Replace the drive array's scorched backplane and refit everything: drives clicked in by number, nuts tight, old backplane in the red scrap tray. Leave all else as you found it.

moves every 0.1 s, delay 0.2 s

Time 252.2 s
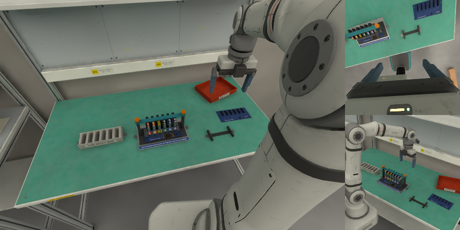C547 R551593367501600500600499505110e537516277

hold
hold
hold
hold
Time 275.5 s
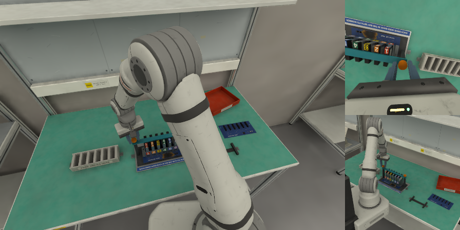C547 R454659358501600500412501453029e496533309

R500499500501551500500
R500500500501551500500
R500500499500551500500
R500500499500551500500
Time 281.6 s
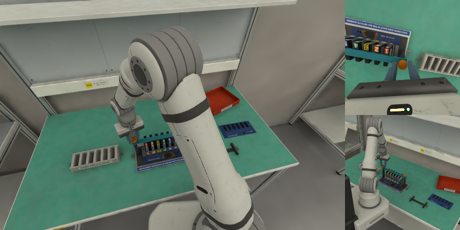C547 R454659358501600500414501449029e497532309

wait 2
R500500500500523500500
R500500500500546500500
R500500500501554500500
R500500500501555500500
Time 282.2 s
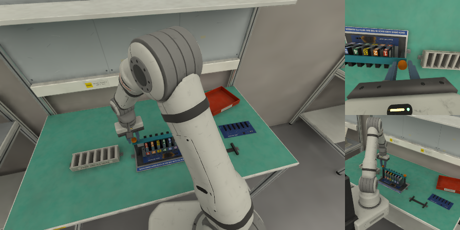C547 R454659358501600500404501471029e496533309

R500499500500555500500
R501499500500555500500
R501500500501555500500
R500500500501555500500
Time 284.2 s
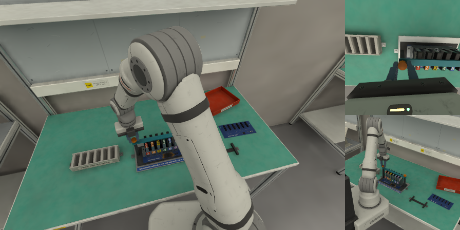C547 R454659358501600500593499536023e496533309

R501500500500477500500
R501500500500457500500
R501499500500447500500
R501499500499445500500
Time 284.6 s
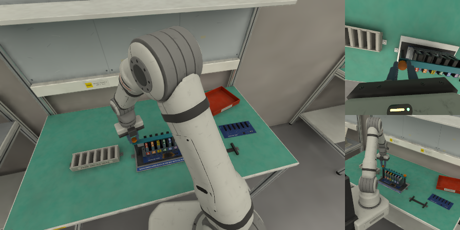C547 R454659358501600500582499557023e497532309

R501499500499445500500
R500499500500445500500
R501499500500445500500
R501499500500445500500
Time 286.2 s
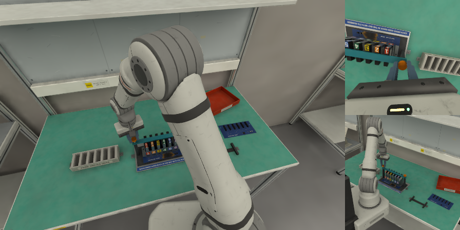C547 R454658358501600500413501450023e497532309

R500498500
R500490500
R499482498500504500500
R495484489500519500500
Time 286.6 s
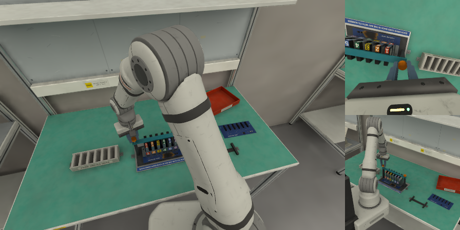C547 R454657358501600500414501450023e497532309

R491493479500533500500
R489506474500542500500
R488515473500546500500
R487520472500548500500
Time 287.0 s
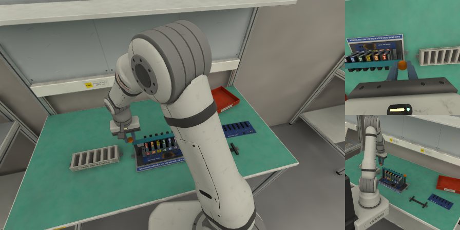C547 R452653352501600500402501482023e498529304

R487520472500548500500
R488519472500547500500
R488519472501547500500
R487521472501548500500
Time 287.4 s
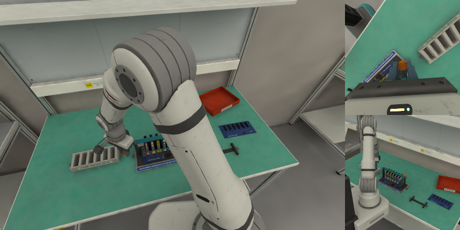C547 R446661340501600500414501551023e493530301

R487524473500547501500
R490533477500540501500
R492542482500532500500
R495543489500519500500
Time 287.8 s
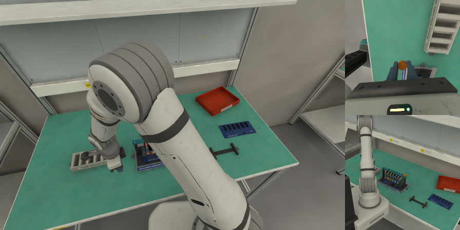C547 R441671328501600501466500594023e485534299

R498538496500508500500
R500528499500503501500
R500518500
R500508500
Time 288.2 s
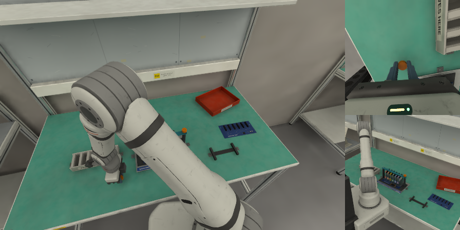C547 R439689324501600500490500599023e473544303

R500503500
hold
hold
R500503500500500500513
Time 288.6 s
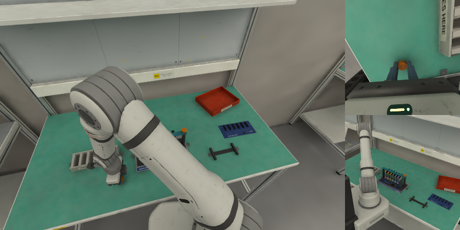C547 R439691324501600501490499600023e471547304

hold
hold
hold
R501492500
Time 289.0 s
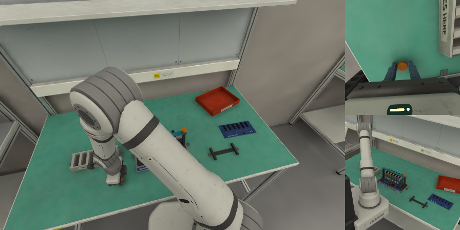C547 R439692323501600501490499600035e471547304

R501481500
R502467501500503500500
R505454503500508500500
R512454508500520500500
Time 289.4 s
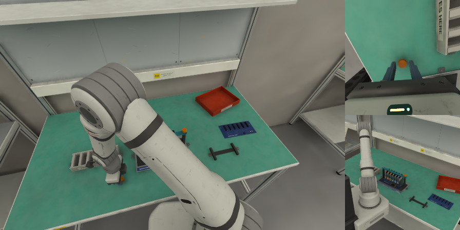C547 R439687324501600501491499600036e473545303

R522465513500535500500
R527478518499545500500
R529487519499549500500
R530492519500550499500
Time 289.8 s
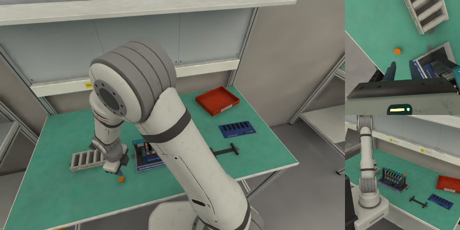C547 R446670328500600501530499596036e486533299

R529493519501550499500
R529494519501550500500
R530493520500550500500
R530493520500550500500
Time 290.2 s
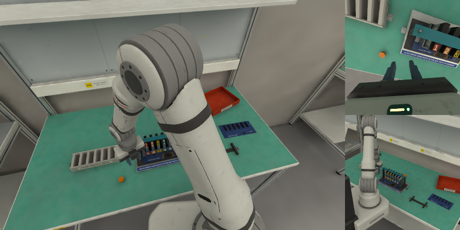C547 R459666336501600500587499549036e495529301

R529493519500550500500
R529493519500550499500
R530493519500550499500
R530493519501550500500
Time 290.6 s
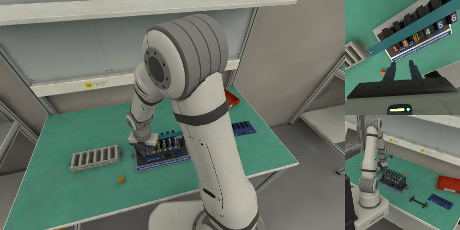C547 R472663345500600500597500476036e503527304

R530492519501550500500
R529493519500550499500
R529493519500550499500
R529493520500550500500
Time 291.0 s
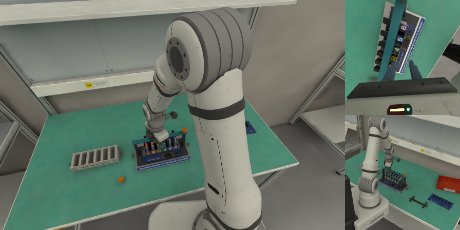C547 R485660353500600500554500416036e511525306

R529492519501550500500
R530493519501550499500
R530493519500550499500
R529493519500549500500
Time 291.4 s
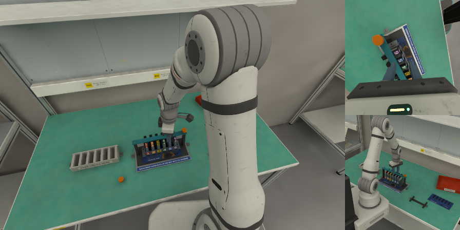C547 R498657361500600500481500402036e518525307

R529493519500549500500
R525494516500543499500
R519495512500532499500
R511497508501519499500
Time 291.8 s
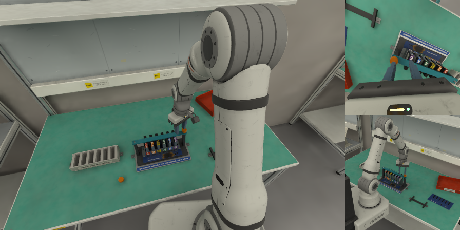C547 R510654370500600499420500440036e524525310

R504499503501508500500
hold
R500500500
hold
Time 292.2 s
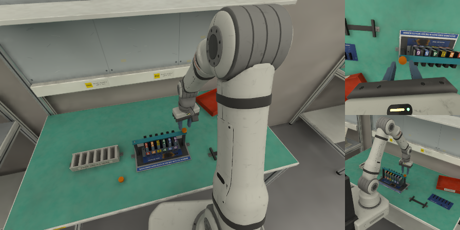C547 R514653372500600500408500461036e526525310

R500503500
R500509499499499499500
R500514499
R500517500
R500513499500500500464
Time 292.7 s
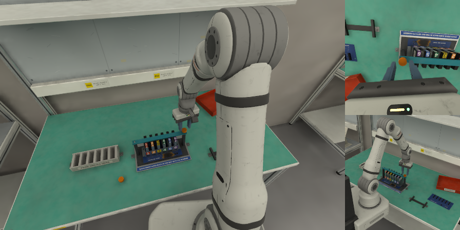C547 R514655372501600499408501460036e526526312

R500506499
hold
hold
hold
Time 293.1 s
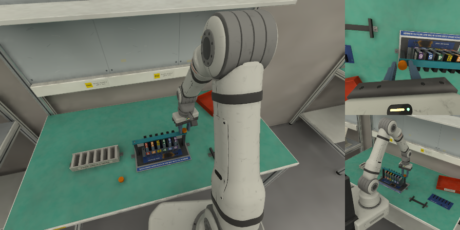C547 R514660372501600499408501460028e525528316

hold
R500500500500487500500
R500500500500465501500
R500500500499450501500
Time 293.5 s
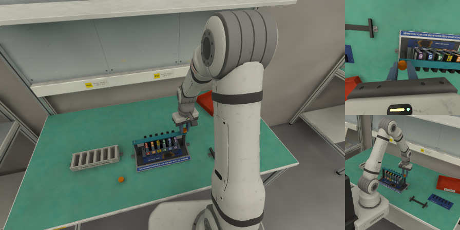C547 R514660372501600499409501458023e525528316

R500500500499445501500
R500500500499444501500
R500500500499445501500
R500500500498445501500
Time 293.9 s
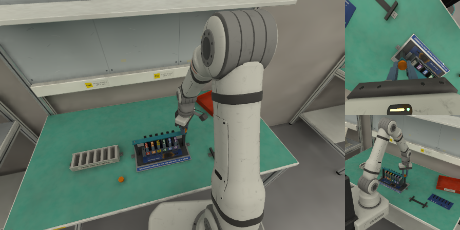C547 R514660372501600500461500408023e525528315

R500499500498444501500
R500499500498444501500
R500499500498445501500
R500499500498445500500
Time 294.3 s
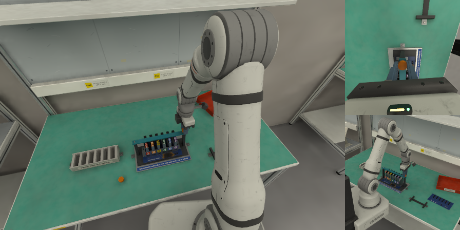C547 R514660372501600501551500414023e525527315

R500499500498444500500
R500499500498444500500
R501499500498445500500
R501499500498445499500
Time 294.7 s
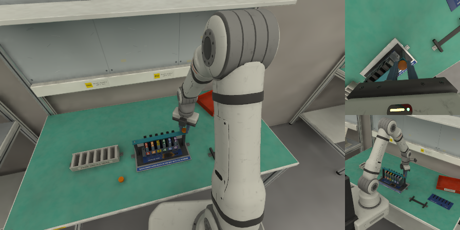C547 R514660372500600501595500470023e525527315

R501499500498444499500
R501499500498444499500
R501499500499444499500
R501499500499445500500
